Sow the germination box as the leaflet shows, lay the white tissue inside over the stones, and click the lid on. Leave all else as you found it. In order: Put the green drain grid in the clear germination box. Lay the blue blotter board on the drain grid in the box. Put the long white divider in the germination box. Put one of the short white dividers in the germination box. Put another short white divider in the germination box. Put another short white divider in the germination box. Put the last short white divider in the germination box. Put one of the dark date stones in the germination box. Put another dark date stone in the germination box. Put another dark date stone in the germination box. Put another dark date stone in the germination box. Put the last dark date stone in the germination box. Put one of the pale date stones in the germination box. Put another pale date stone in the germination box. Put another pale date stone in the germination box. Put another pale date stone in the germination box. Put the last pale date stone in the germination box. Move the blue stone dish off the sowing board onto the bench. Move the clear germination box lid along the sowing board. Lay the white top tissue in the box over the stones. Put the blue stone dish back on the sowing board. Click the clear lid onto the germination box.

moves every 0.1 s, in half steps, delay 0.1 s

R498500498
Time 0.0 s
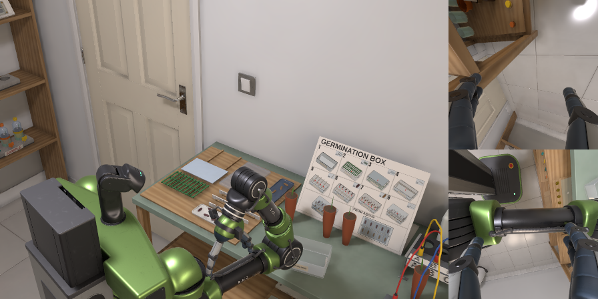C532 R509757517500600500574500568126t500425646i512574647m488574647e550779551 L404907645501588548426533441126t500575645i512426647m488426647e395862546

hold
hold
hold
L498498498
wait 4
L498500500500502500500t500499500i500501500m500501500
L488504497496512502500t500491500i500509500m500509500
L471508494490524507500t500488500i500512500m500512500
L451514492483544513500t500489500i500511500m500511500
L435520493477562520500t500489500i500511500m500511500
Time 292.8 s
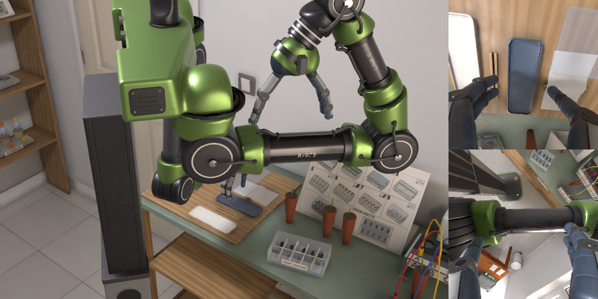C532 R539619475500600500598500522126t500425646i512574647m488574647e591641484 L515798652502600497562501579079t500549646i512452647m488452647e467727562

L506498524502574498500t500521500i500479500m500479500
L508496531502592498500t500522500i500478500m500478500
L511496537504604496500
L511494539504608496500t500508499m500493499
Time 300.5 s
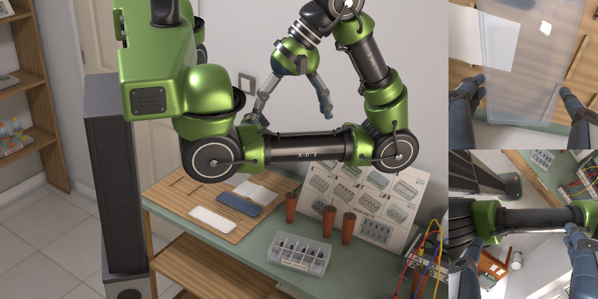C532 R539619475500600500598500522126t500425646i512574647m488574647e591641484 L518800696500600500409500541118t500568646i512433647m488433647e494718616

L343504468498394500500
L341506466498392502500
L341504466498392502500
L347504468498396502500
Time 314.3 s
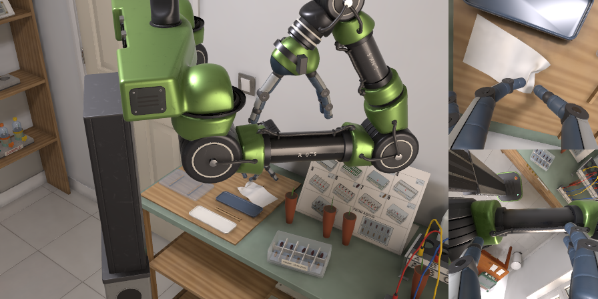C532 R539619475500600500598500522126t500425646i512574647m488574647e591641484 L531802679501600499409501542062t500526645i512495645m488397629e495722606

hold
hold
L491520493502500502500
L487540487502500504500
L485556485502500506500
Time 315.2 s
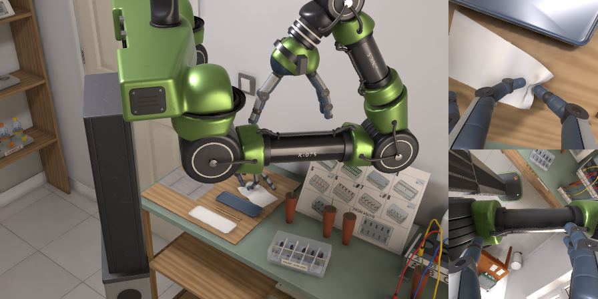C532 R539619475500600500598500522126t500425646i512574647m488574647e591641484 L529812677498600500409498542062t500525645i512495645m488397629e497721607

hold
hold
L498502498t500501501
Lt500496502
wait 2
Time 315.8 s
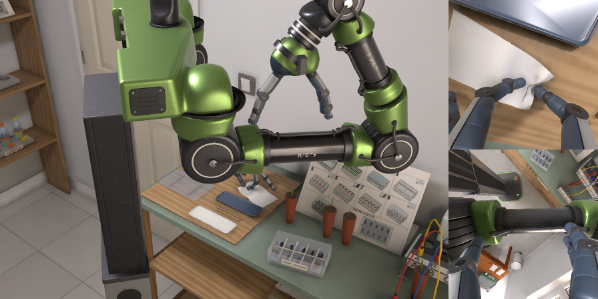C532 R539619475500600500598500522126t500425646i512574647m488574647e591641484 L529811677498600501409498542062t500525646i512495645m488397629e497721607

hold
hold
hold
hold
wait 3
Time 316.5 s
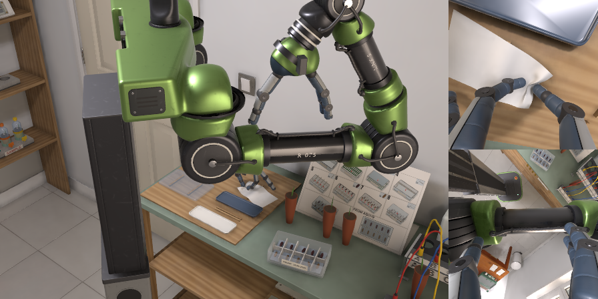C532 R539619475500600500598500522126t500425646i512574647m488574647e591641484 L528811677498600501409497542061t500524647i512495645m488397629e497721607

L500506496502500504500
L500506496505500510500
hold
L500504498
hold
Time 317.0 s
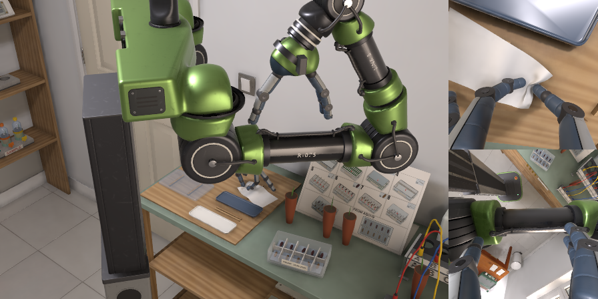C532 R539619475500600500598500522126t500425646i512574647m488574647e591641484 L528811677493600503410492542060t500524647i512495645m488397629e499720607

hold
Lt500488499
Lt500487498
hold
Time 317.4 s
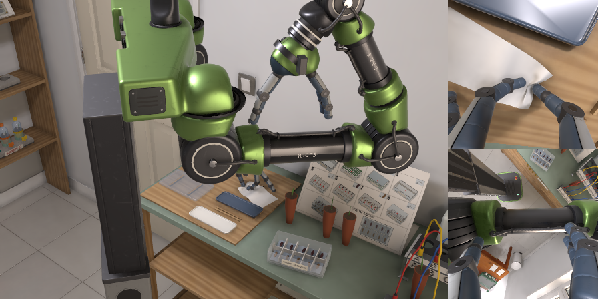C532 R539619475500600500598500522126t500425646i512574647m488574647e591641484 L528811677493600504410492542059t500523647i512495645m488397629e499720607

hold
hold
L500502496500500500500
hold
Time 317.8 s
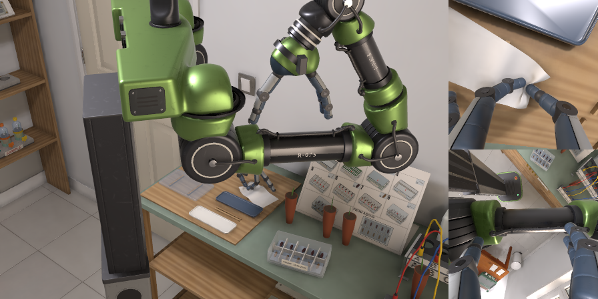C532 R539619475500600500598500522126t500425646i512574647m488574647e591641484 L529812677493600503410492542049t500512646i512495645m488397629e499720607

Lt500496499
Lt500494499
Lt500493498
Lt500493498
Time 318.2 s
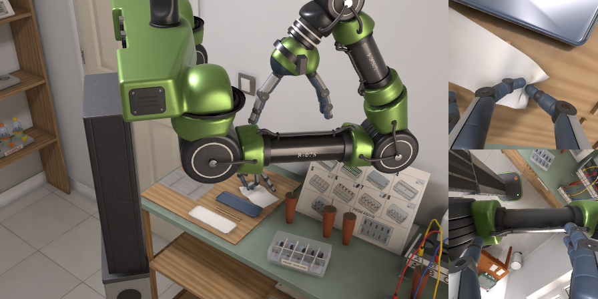C532 R539619475500600500598500522126t500425646i512574647m488574647e591641484 L529812677492600504410492542047t500510645i512495645m488397629e499720607

Lt500493498
L498500498t500492498
hold
Lt500492497
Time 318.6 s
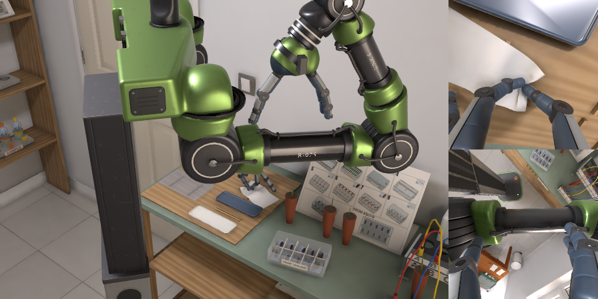C532 R539619475500600500598500522126t500425646i512574647m488574647e591641484 L529812677492600504410492542043t500506644i512494645m488397629e499720607

L498494498t500492496
L498486498t500492496
L498476498
L498470498t500495498
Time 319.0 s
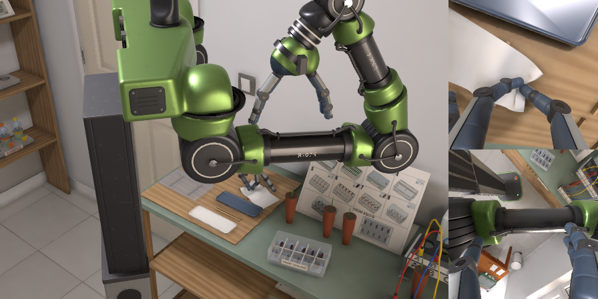C532 R539619475500600500598500522126t500425646i512574647m488574647e591641484 L529811677493600503410492542040t500501643i512492646m488397629e498720607

L498468496
L498468498
L498474498
L498484498
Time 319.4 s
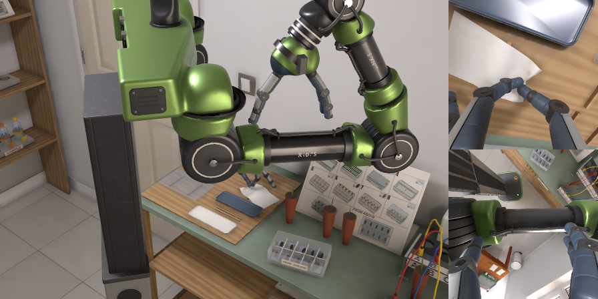C532 R539619475500600500598500522126t500425646i512574647m488574647e591641484 L529806677493600503410492542038t500499642i512492646m488397629e497721605

hold
hold
Lt500500499i500499500
Lt500510501i500492500m500510508
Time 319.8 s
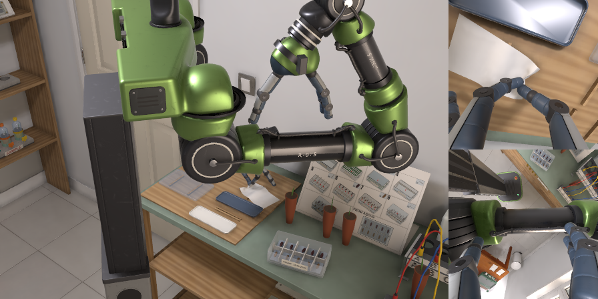C532 R539619475500600500598500522126t500425646i512574647m488574647e591641484 L529805677493600503410492542038t500499642i512492646m488397629e496722604

Lm500512509
Lt500511502i500492500m500512509
Lt500512503i500495501m500513509
Lt500511502m500513508
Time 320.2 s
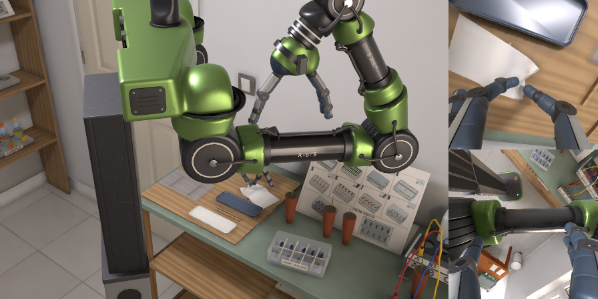C532 R539619475500600500598500522126t500425646i512574647m488574647e591641484 L528804677493600503410492542048t500511644i512483646m488410638e496722604

Lm500514507
Lm500514507
Lt500501500m500514506
Lm500514505
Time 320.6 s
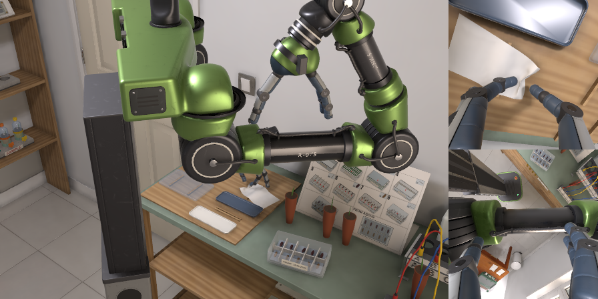C532 R539619475500600500598500522126t500425646i512574647m488574647e591641484 L529805677493600503410492542049t500519646i512482647m488424646e496722604

Lm500515505
Lm500515504
Lm500515503
Lm500515503
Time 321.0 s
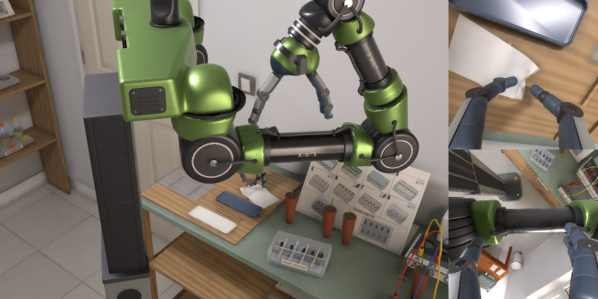C532 R539619475500600500598500522126t500425646i512574647m488574647e591641484 L529804677493600503410492542039t500519646i512482647m488443652e496722604

Lm500515502
L502496500498512498500m500520501
L506492500496532494500m500516500
L510488501495548492500m500512499
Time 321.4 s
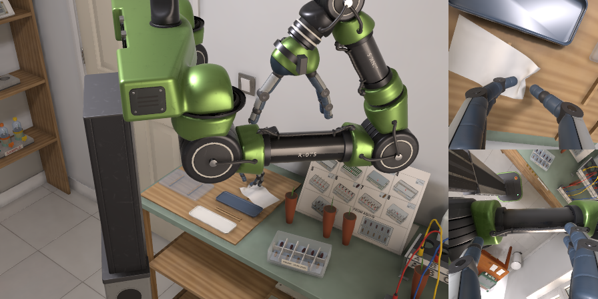C532 R539619475500600500598500522126t500425646i512574647m488574647e591641484 L529804677493600503411493545031t500519646i512482647m488461654e496722604

L512486501495556490500m500508498
L508486501497548492500m500507498
Lm500507497
L500496500500514498500m500506497
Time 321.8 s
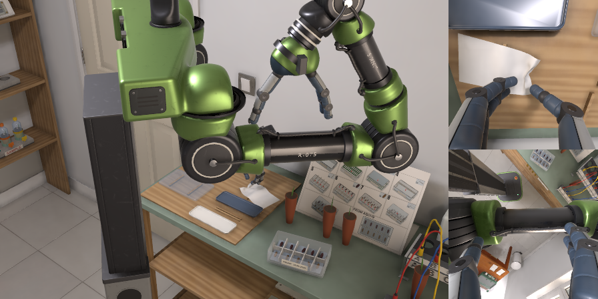C532 R539619475500600500598500522126t500425646i512574647m488574647e591641484 L531803677498600501427498568025t500519646i512482647m488472652e492724600

L500498500m500506497
Lm500506497
Lm500505497
hold
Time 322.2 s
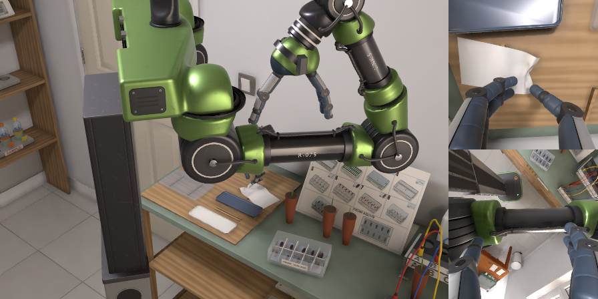C532 R539619475500600500598500522126t500425646i512574647m488574647e591641484 L531802677499600501430498571021t500519646i512482647m488479648e491724599

hold
hold
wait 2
L493518490
L487538485502500502500
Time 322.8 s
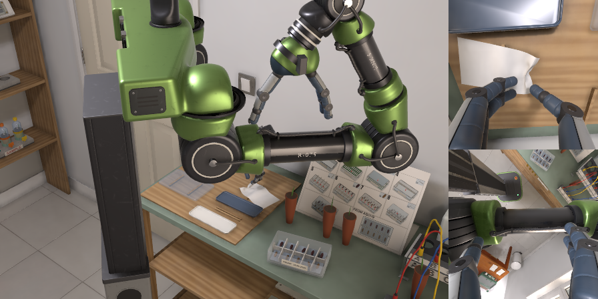C532 R539619475500600500598500522126t500425646i512574647m488574647e591641484 L531802677499600501429498571020t500519646i512482647m488482647e491724599

L485552483
L489550487
L493534492
hold
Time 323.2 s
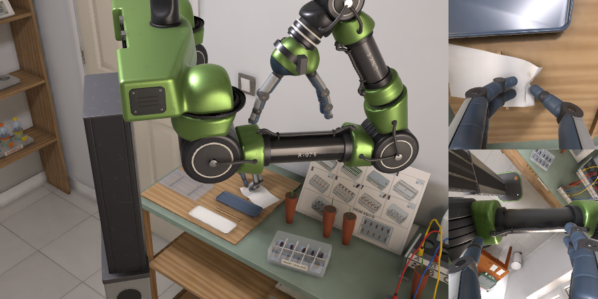C532 R539619475500600500598500522126t500425646i512574647m488574647e591641484 L529810675498600502430497571020t500519646i512482647m488482647e491724599

hold
hold
hold
Lt500491500i500509500m500510500
Lt500487499i500513498m500513498
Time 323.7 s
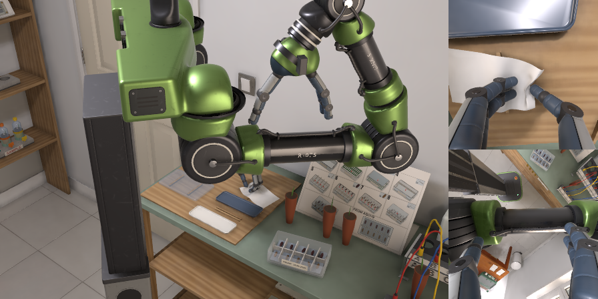C532 R539619475500600500598500522126t500425646i512574647m488574647e591641484 L529811675498600502430497571019t500519646i512483646m488483646e492724599

hold
hold
Lt500495498
Lt500495498
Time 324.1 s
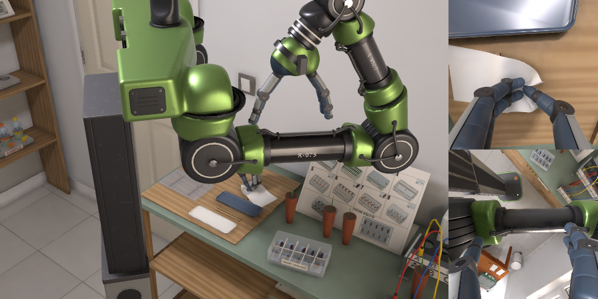C532 R539619475500600500598500522126t500425646i512574647m488574647e591641484 L529812675498600502429497571000t500507645i512494645m488494645e492724599

Lt500494498
Lt500494498
hold
hold
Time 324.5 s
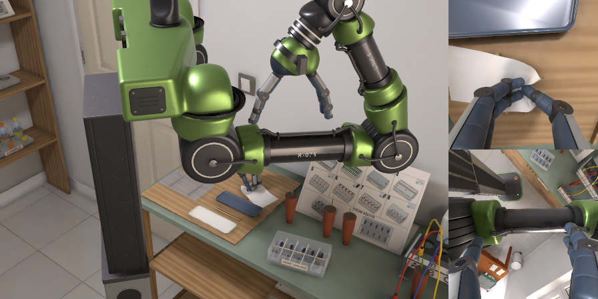C532 R539619475500600500598500522126t500425646i512574647m488574647e591641484 L529812675498600502430497571000t500506644i512494645m488494645e492724599

L498498498t500495497
L498490498t500496497
L500478498t500497497
L502466496t500500499
L503458492t500500501
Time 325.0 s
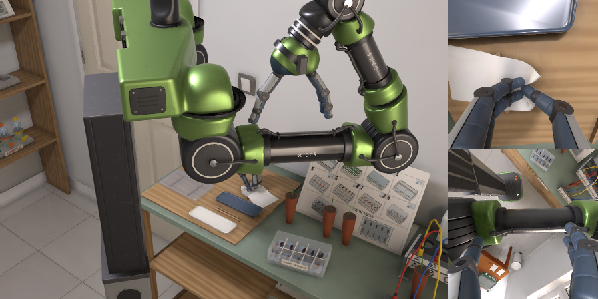C532 R539619475500600500598500522126t500425646i512574647m488574647e591641484 L529810675498600502430497571000t500505643i512494645m488494645e491725598

L505456492t500500501
L505456492
L504468494
hold
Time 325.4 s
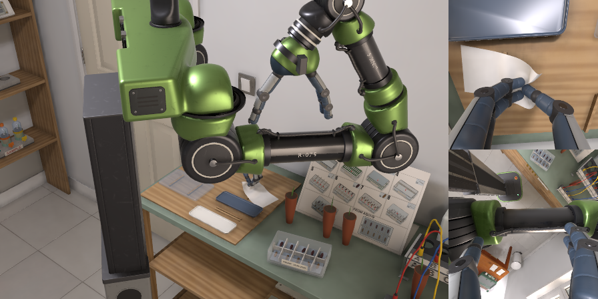C532 R539619475500600500598500522126t500425646i512574647m488574647e591641484 L530804674498600502429497571000t500506644i512494645m488495645e490725596

hold
hold
hold
L502488496
L505474492
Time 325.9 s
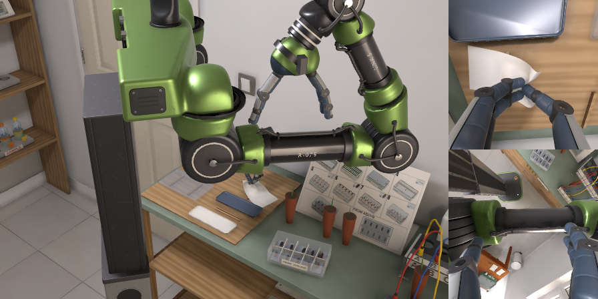C532 R539619475500600500598500522126t500425646i512574647m488574647e591641484 L530802674498600502430497571000t500506644i512494645m488495645e489725596

L509462487
L511454485
L513450483
L513444481
